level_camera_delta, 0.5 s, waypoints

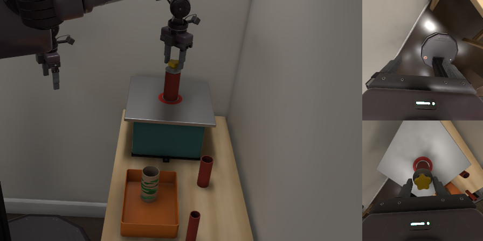R 39 602 1292, 0 100 0, 76 0 -65, 54. L -422 746 1348, 0 100 0, 55 0 -83, 110. Base. Camera 939, 6 55 84, 99 -11 0

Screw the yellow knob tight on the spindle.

R498473500500502500518 L500500500 B500500500
